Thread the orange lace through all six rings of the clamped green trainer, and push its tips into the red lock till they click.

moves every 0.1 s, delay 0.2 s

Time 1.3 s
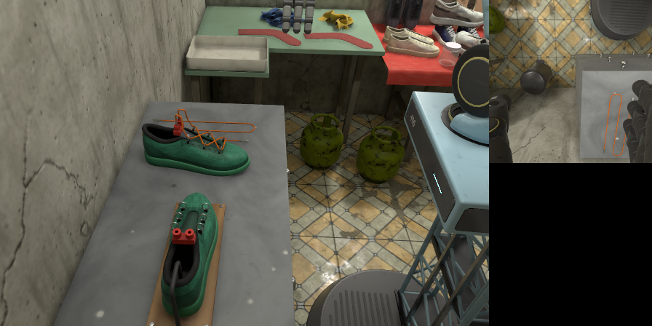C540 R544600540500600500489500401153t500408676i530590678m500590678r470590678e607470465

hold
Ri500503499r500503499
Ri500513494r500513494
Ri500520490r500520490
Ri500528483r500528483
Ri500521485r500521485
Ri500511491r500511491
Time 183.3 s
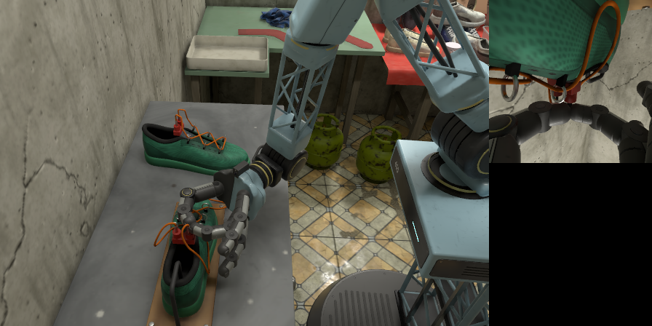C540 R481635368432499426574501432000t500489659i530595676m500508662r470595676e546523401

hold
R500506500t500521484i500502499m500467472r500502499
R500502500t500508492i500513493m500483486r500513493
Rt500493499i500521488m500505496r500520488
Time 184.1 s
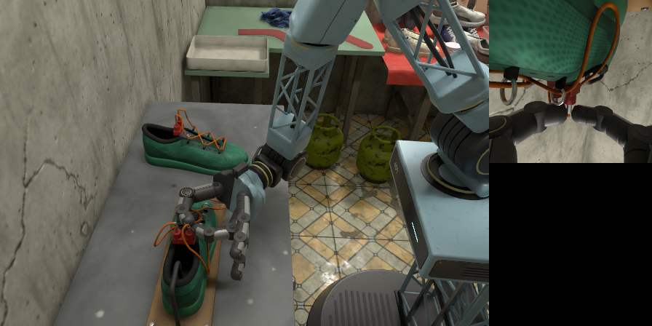C540 R481636368432500426574500432015t500480658i530621661m500518659r470619661e546523401

Ri500504496
Rr500501499
Rm500499500
R500497500
R500494500
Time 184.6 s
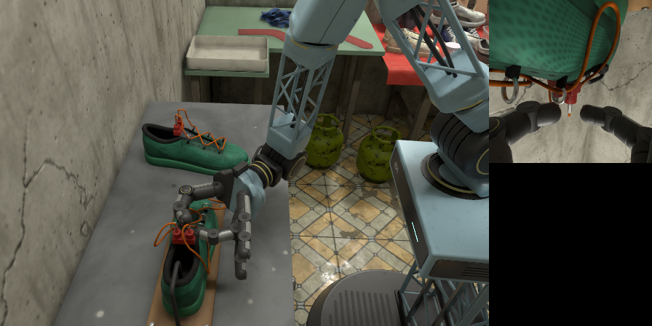C540 R481635368432500426574500432022t500477658i530621660m500522660r470624657e547523401

R501490501
R502487502
R502485503
R502486504
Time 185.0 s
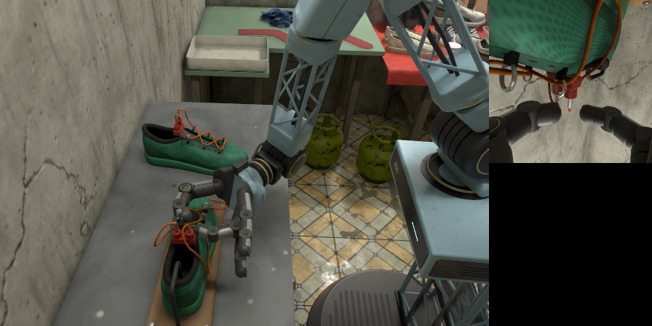C540 R481632369432500426574500432022t500477658i530621660m500521660r470624657e551520402

R501486504
R501487503
R501491502
hold
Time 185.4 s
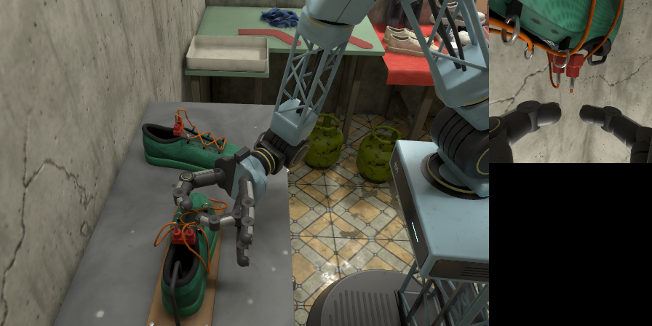C540 R481626370432500426574500432022t500477658i530621660m500521660r470624657e557515403

hold
hold
R507487507t500498500m500502500
R513473514t500494500m500505500
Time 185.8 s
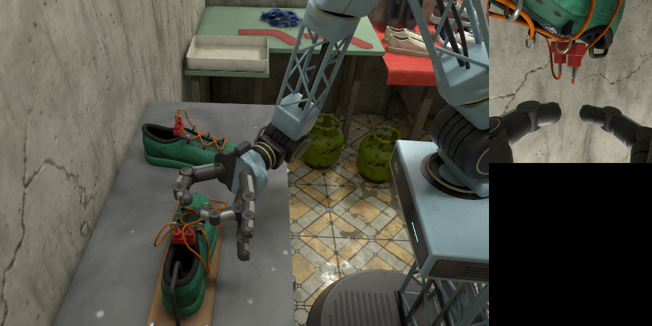C540 R482625370432500426574500432022t500477658i530621660m500521660r470624657e558514404

R518463519t500491500m500509500
R518460519t500489501m500511500
R517457519t500491501m500509500e559475509
R517454519e562478504
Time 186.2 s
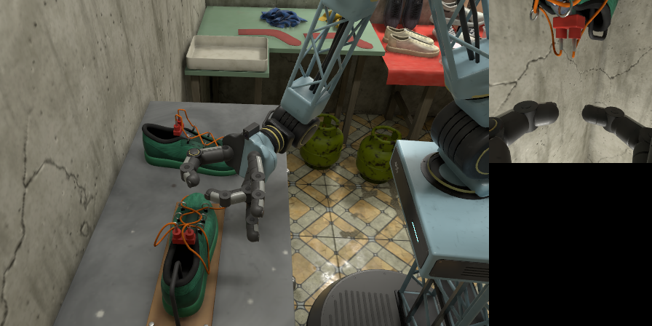C540 R487613377432500426574500432034t500471658i530621660m500527660r470624657e576504410

R515457515t500497500
R511463512
R506476508
R502490503
